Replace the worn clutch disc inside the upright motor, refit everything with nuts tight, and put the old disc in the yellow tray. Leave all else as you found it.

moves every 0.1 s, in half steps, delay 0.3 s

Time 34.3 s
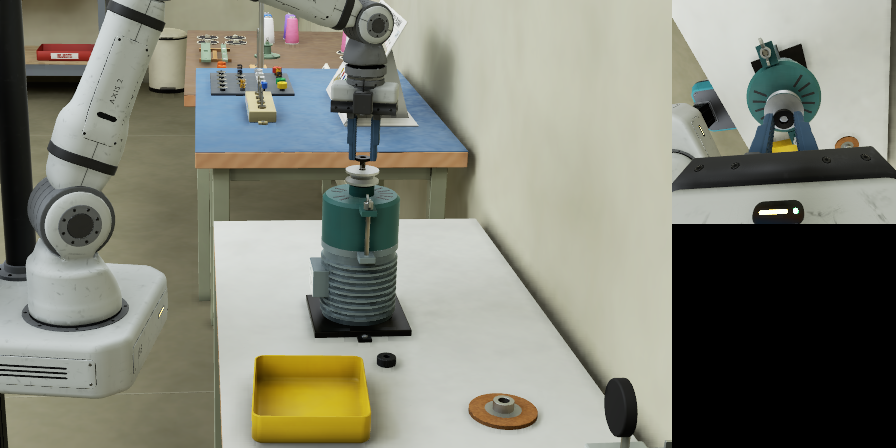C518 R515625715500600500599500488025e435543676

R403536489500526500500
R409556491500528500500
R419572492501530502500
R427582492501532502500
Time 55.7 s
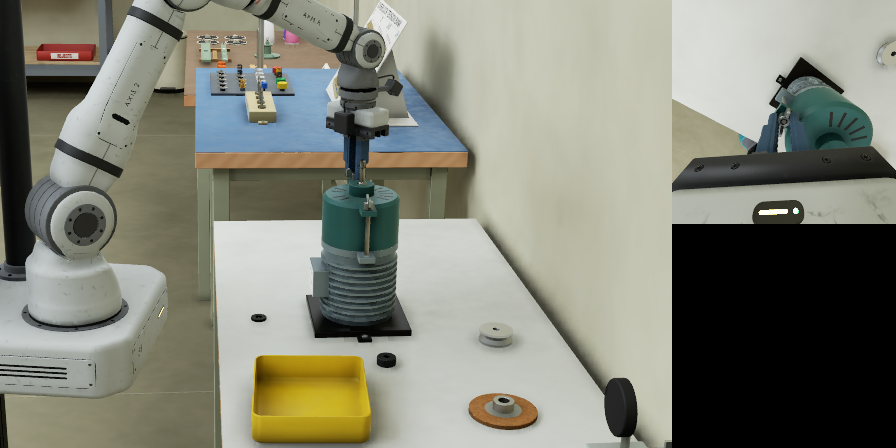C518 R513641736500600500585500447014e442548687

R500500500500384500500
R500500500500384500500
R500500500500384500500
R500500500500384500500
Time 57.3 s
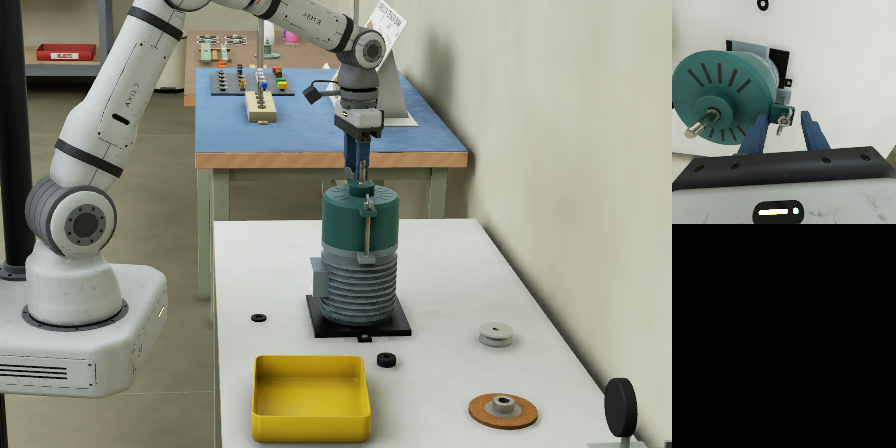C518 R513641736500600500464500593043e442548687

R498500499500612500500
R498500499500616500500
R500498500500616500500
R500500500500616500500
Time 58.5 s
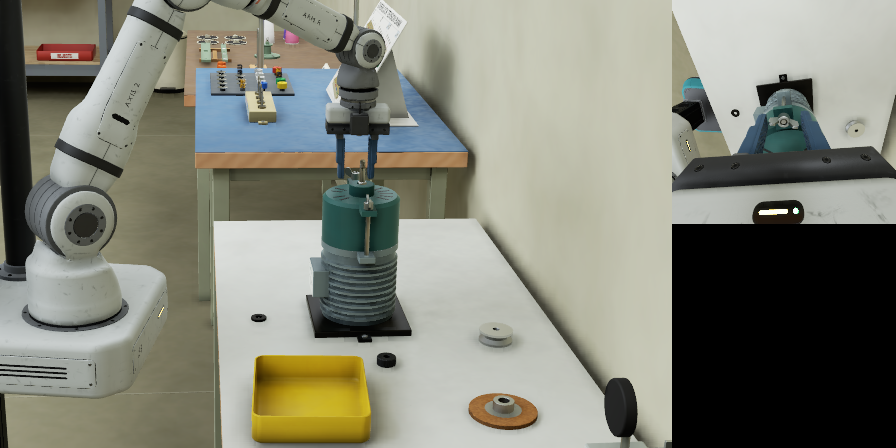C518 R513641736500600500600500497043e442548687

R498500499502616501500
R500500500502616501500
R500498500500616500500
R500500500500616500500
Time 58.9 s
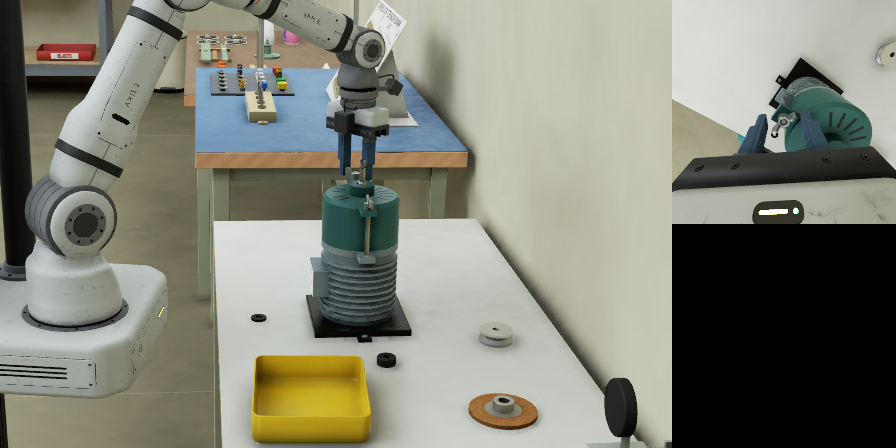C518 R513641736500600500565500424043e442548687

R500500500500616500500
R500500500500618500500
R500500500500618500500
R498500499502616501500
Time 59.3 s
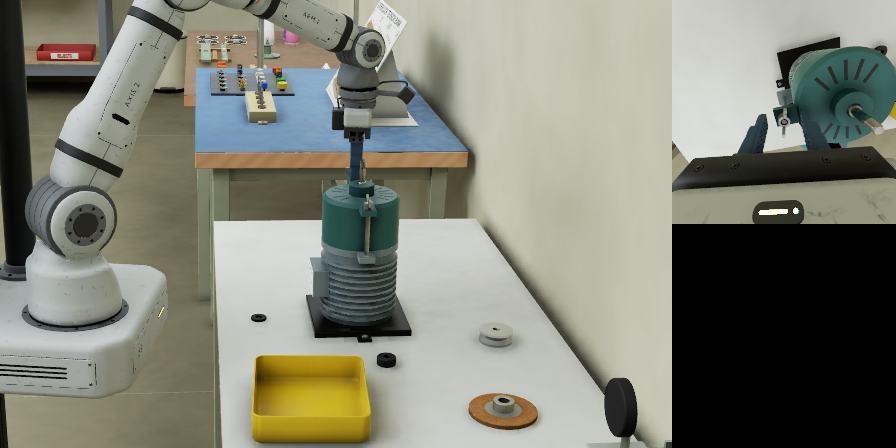C518 R513641736500600500488500401043e442548687

R498498499502616501500
R500498500500616500500
R502500501500616500500
R500500500500616500500
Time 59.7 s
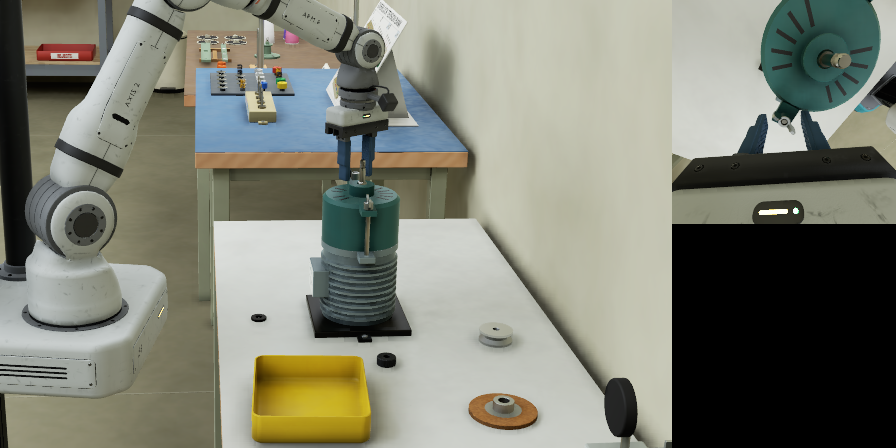C518 R513641736500600500418500443043e442548687

R500500500500614500500
R500500500500606500464
R500500500500570500500
R498498499500530500500
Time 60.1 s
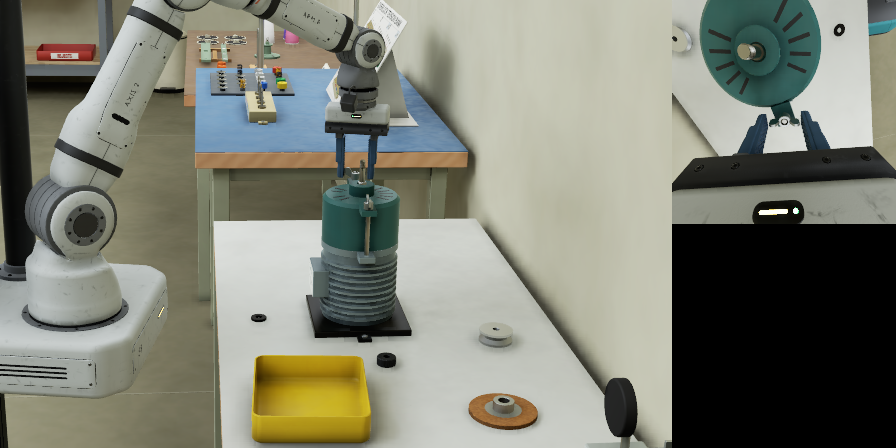C518 R513641736500600500402500522043e442548687

R498498499500508500500
R500500500
hold
R500500500
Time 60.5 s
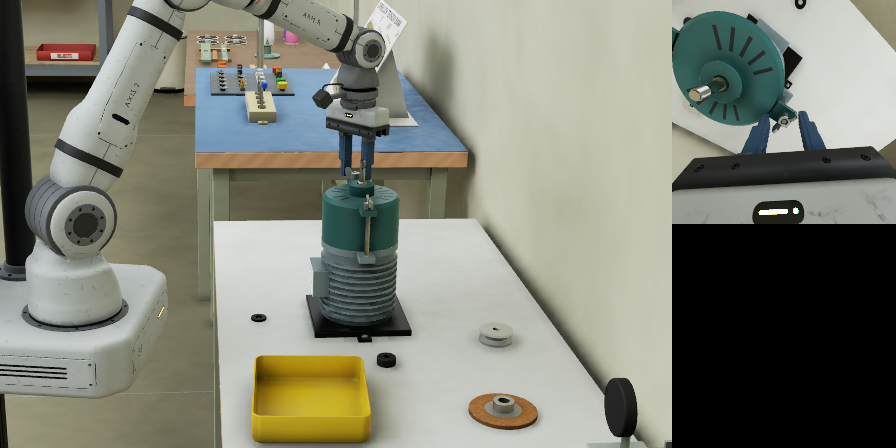C518 R513641736500600500426500567034e442548687

hold
hold
R500500500500452500500
R500500500500406500500
R500500500500386500500
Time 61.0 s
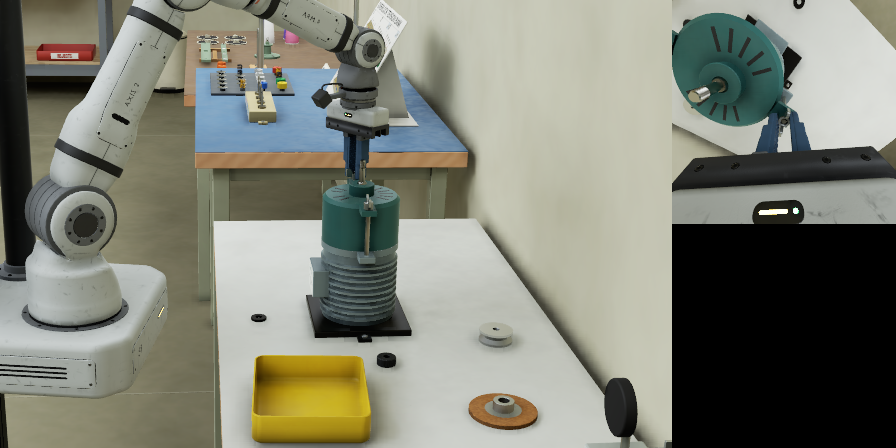C518 R513641736500600500427500568014e442548687

R500500500500384500500
R500500500500382500500
R500500500500382500500
R500500500500384500500
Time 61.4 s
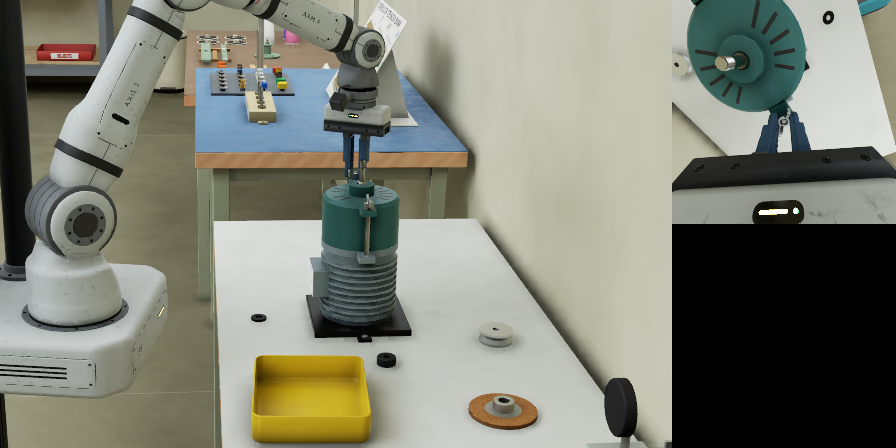C518 R513641736500600500403500522014e442548687

R500500500500384500500
R500500500500384500500
R500500500500382500500
R500500500500382500500
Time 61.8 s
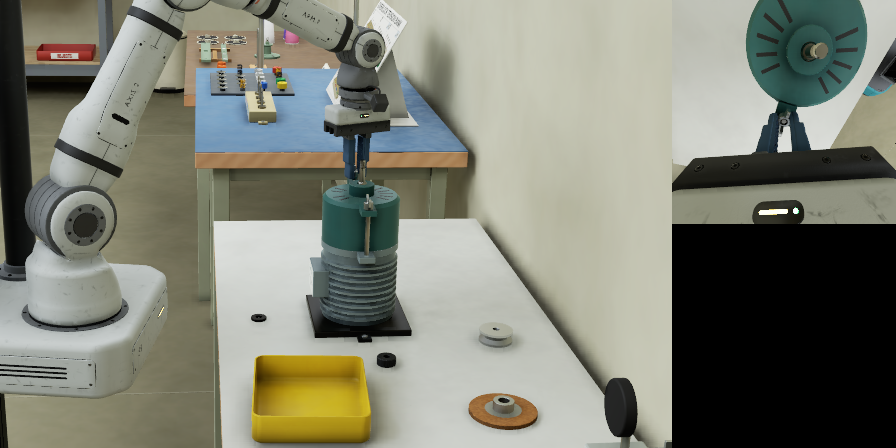C518 R513641736500600500418500443014e442548687

R500500500500384500500
R500500500501384498500
R500500500501382498500
R500500500500382500500
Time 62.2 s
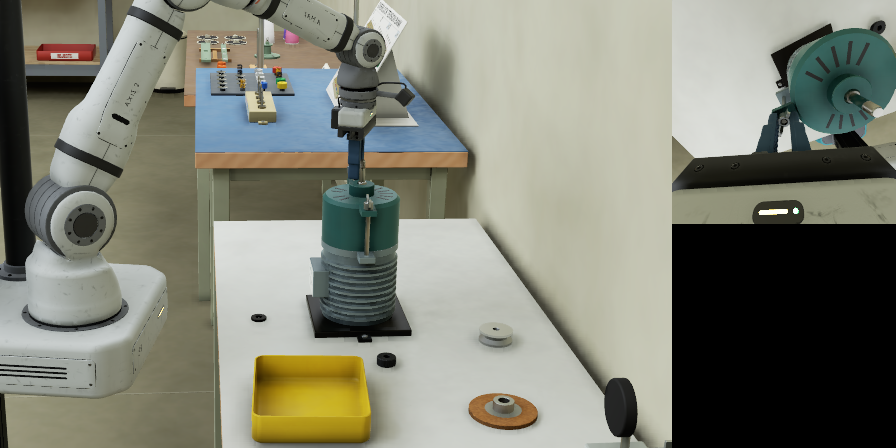C518 R513641736500600500488500401014e442548687

R500500500500384500500
R500500500500384500500
R500500500500384500500
R500500500501382498500
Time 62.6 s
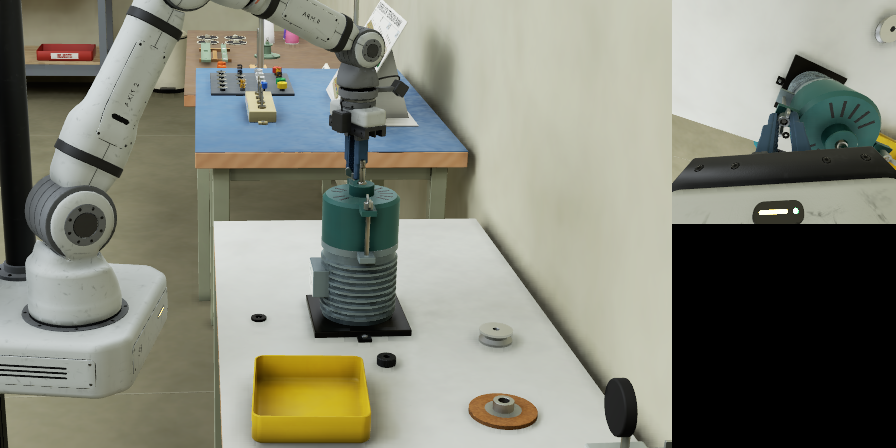C518 R513641736500600500565500424014e442548686

R500500500501382498500
R500500500500382500500
R500500500498384499500
R500500500501384498500
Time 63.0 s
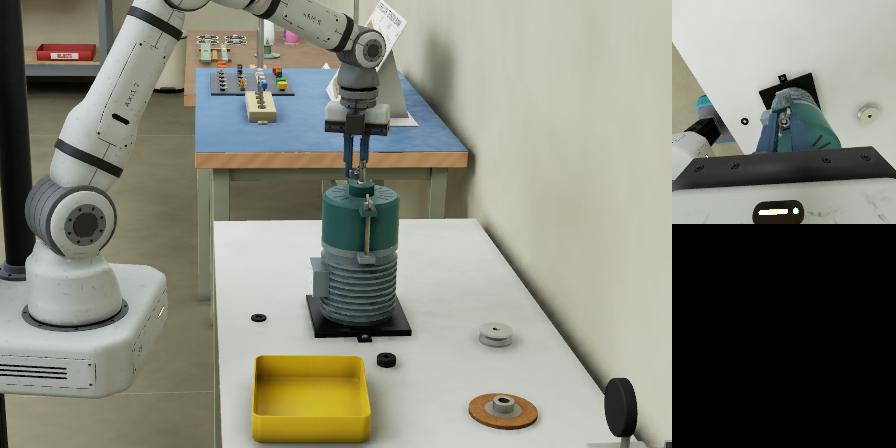C518 R513641736500600500600500497014e442548686

R500500500501384498500
R500500500500382500500
R500500500500382500500
R500500500501384498500
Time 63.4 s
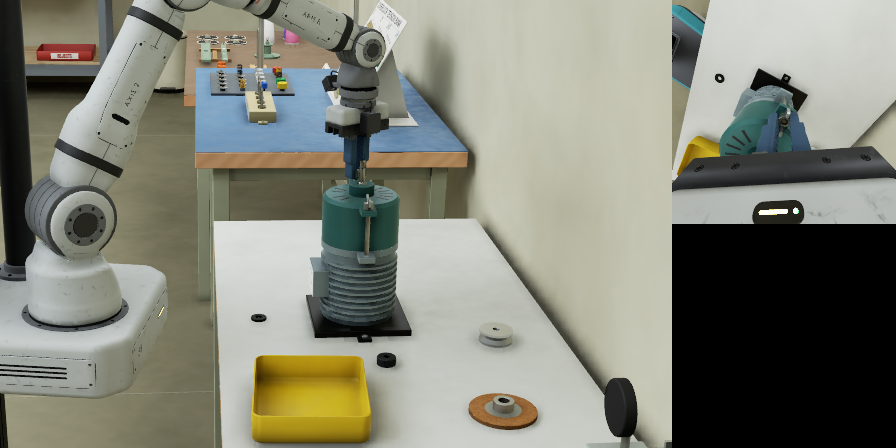C518 R513640736500600500570500572014e442548687

R500500500501392498529
R500500500500430500500
R500500500500472500500
hold
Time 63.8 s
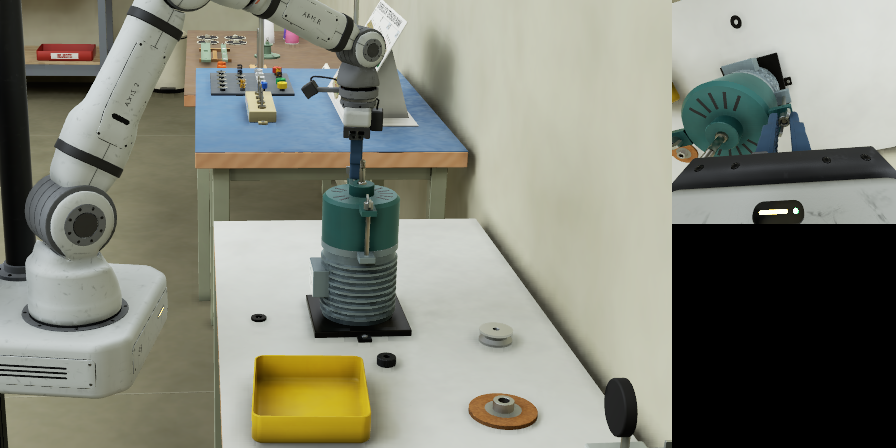C518 R513640736500600500493500600014e442548687

hold
R500498500500500500500
R500500500500506500500
R500500500500544500500
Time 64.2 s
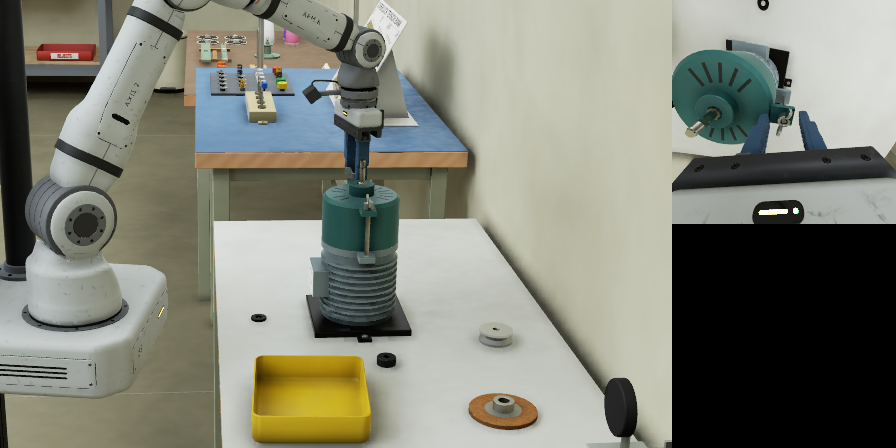C518 R513641736500600500463500593043e442548686

R500500500500584500500
R500500500500606500500
R500500500500610500500
R498500499500612500500
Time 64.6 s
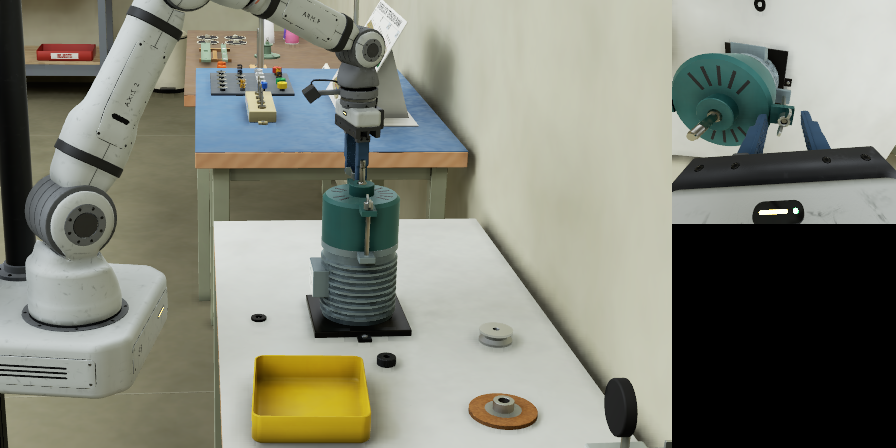C518 R513641736500600500474500597043e442548686

R500498500500612500500
R500498500500612500500
R500500500500612500500
R500500500502612501500
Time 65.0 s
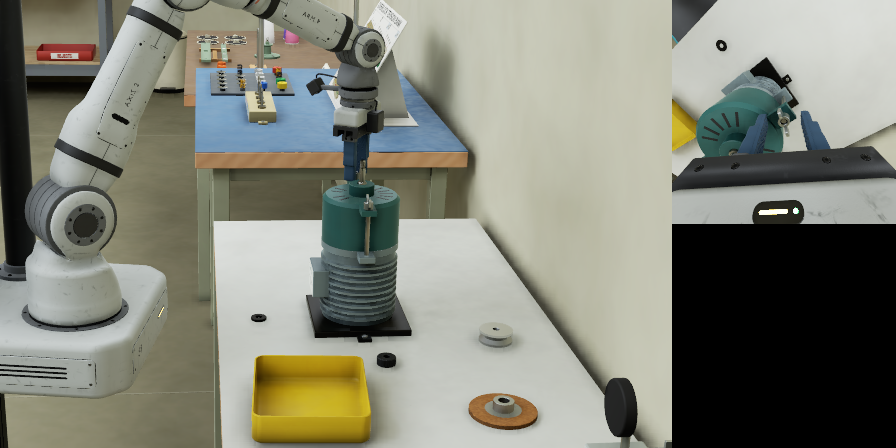C518 R513641736500600500549500587043e442548687

R500500500502610501500
R500500500499610502500
R500500500499610502500
R500500500500612500500
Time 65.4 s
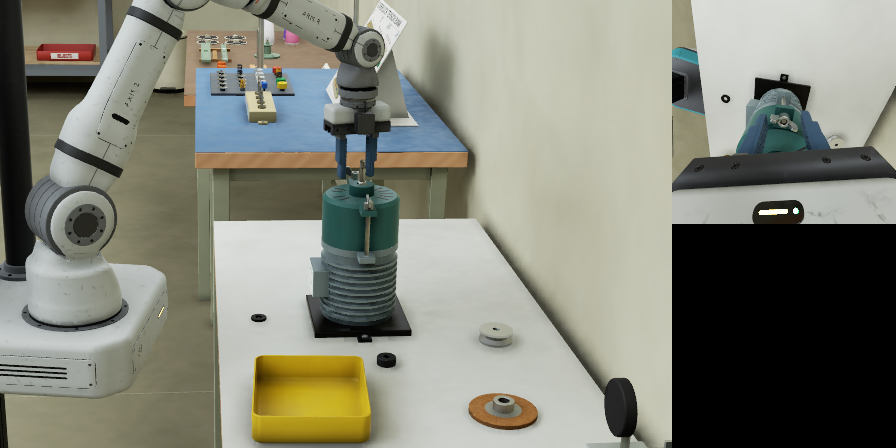C518 R513640736500600500597500526043e442548686

R498498499500612500500
R498498499500612500500
R500500500500610500500
R500500500500608500500
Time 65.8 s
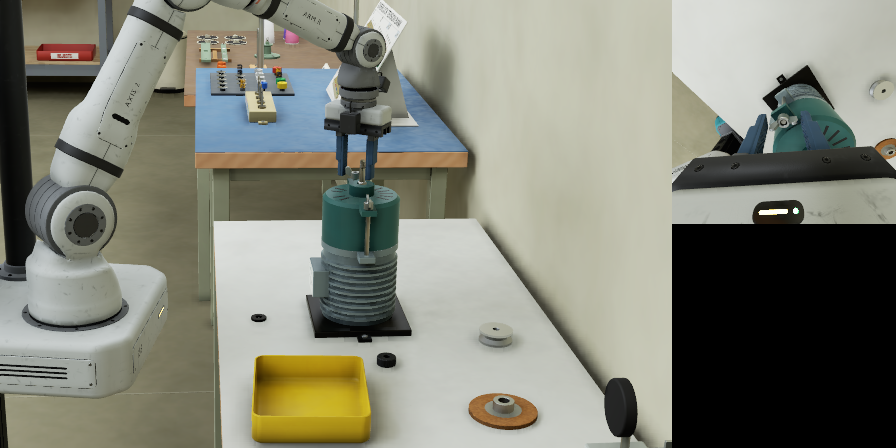C518 R513641736500600500586500449043e442548687

R500500500500600500464
R500500500500566500500
R500500500502530501500
hold
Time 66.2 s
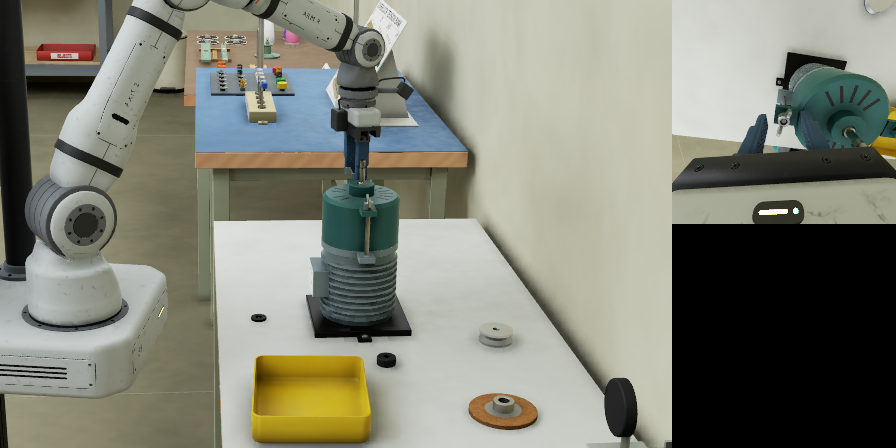C518 R513640736500600500525500403043e442548687

R500500500500502500500
hold
hold
hold
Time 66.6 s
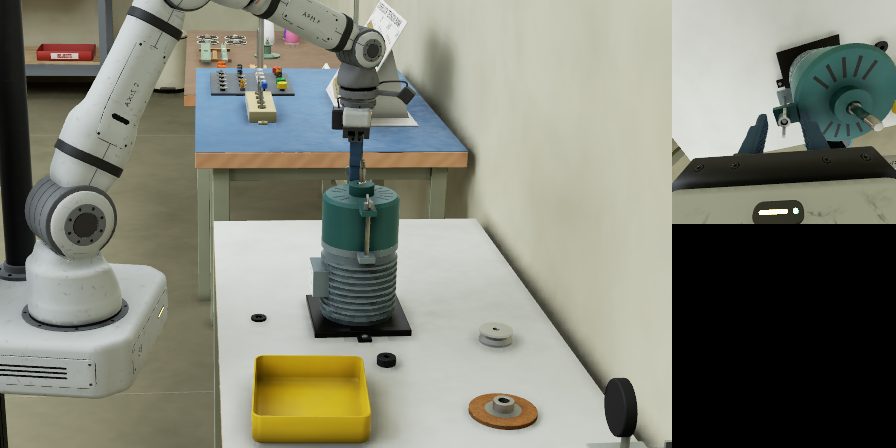C518 R513641736500600500494500400038e442548686

R500498500
hold
hold
hold
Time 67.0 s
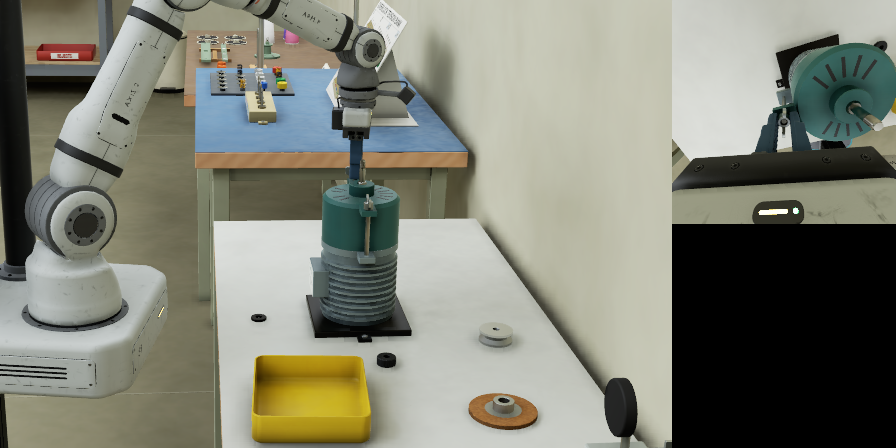C518 R513641736500600500494500400015e442548687

hold
hold
R500496500
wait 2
R500496500500460500500
R500496500500420500500
R500496500500400500500
R500494500500398500500
R500494500500398500500
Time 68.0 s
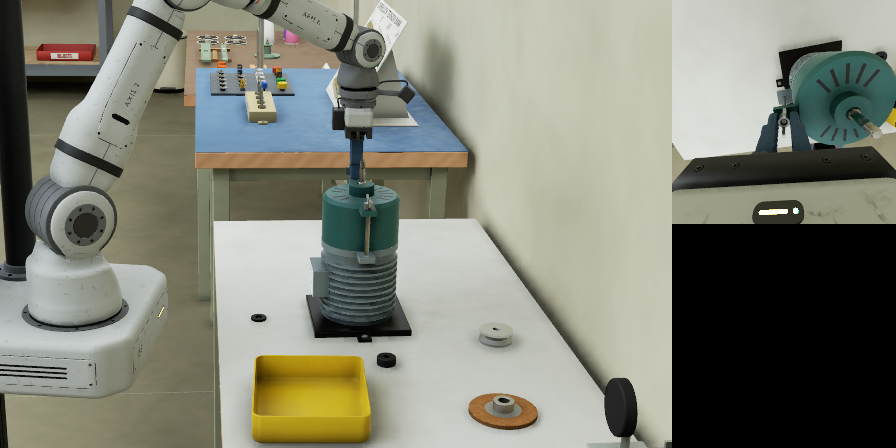C518 R513641736500600500512500401015e442548687

R500494500501400498500
R500494500501400498500
R500494500501398498500
R500494500500398500500
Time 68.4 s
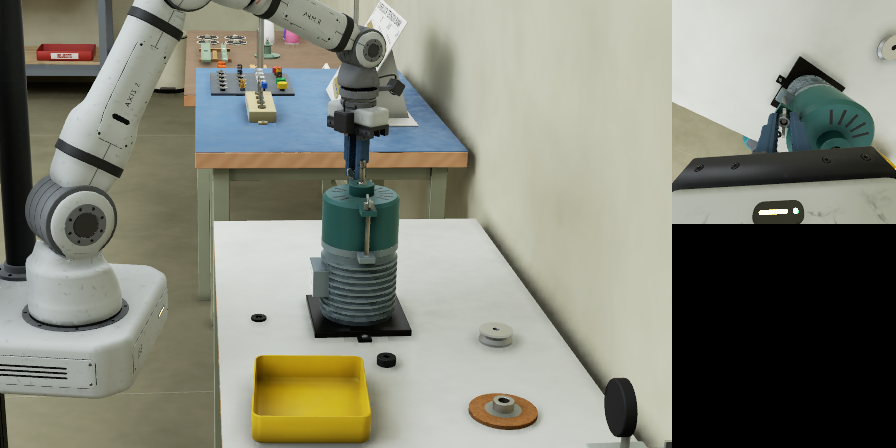C518 R513641736499600500575500434015e442548687

R500492500500400500500
R500492500500400500500
R500492500501398498500
R500492500501398498500
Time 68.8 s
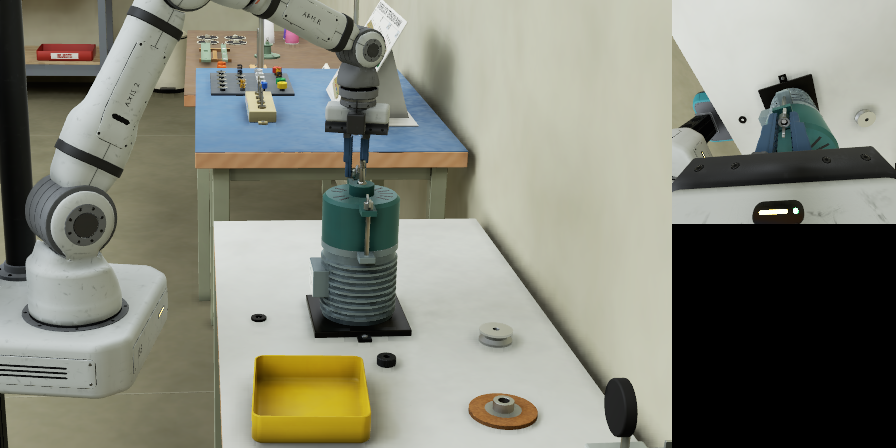C518 R513640736500600500600500500015e442548686

R498498499500406500500
R500502500500440500500
R500502500500476500500
hold
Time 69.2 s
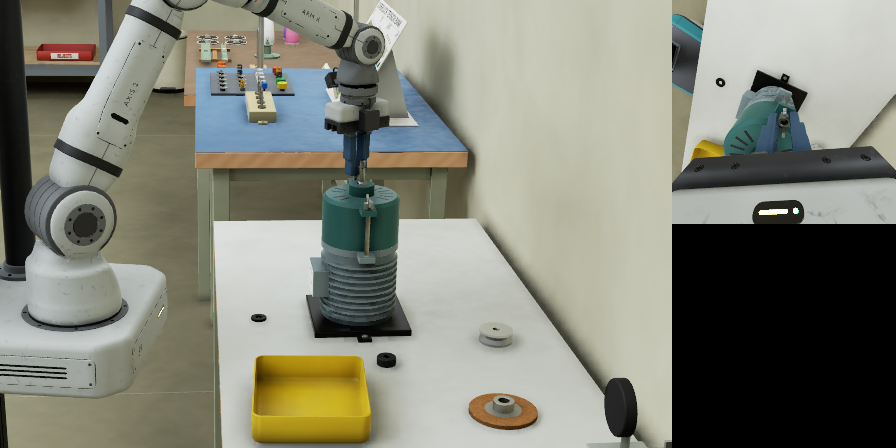C518 R513639736500600500575500566015e442548686

hold
hold
hold
hold
hold
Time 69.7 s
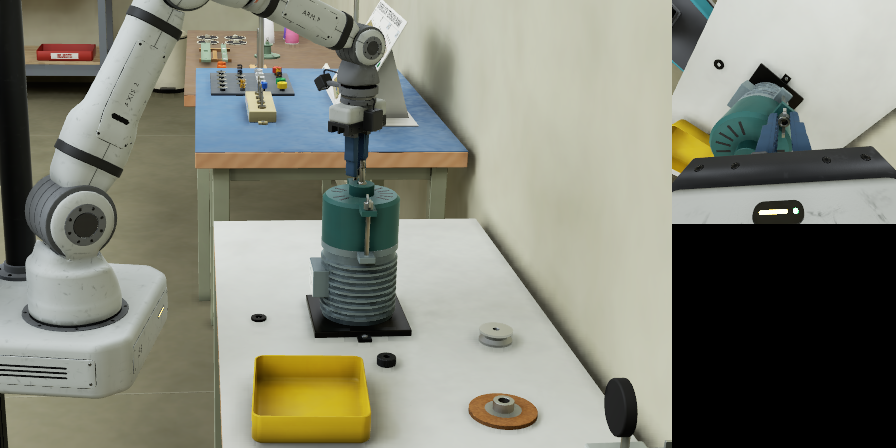C518 R513640736500600500562500578015e442548686

hold
R498476499
R501456504
R505454526500502500500
R509472555500504500500
R514502583500506500500
R516530596500508500500
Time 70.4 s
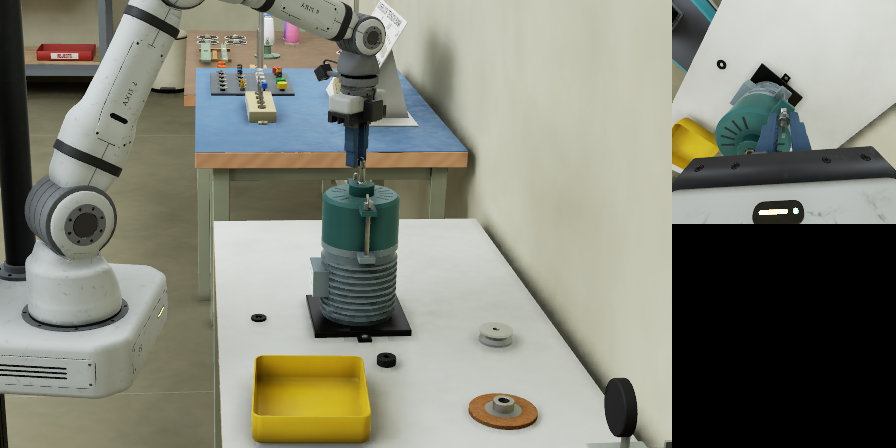C518 R513634737500600500562500578015e441547686

R516558596500508500500
R515576585500508500500
R513588572502510501500
R512598560502510499500
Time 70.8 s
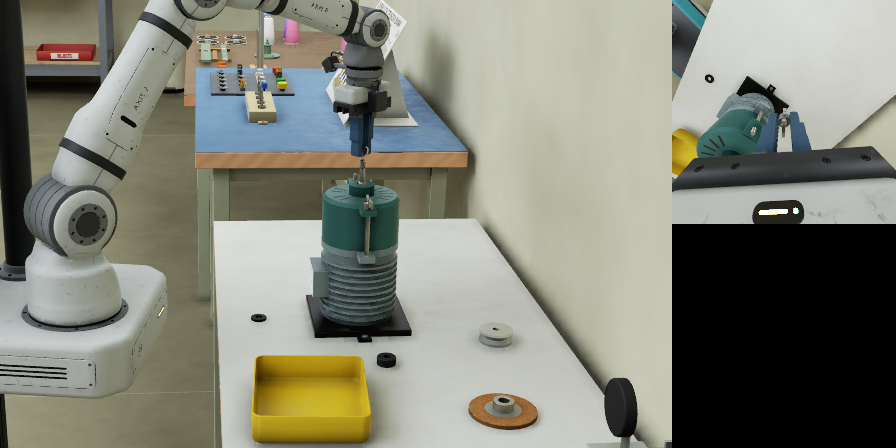C518 R516636754500600500566500575015e446553694

R508608546501510498500
R505612533501510498500
R502614521500510500500
R503614511502510501500
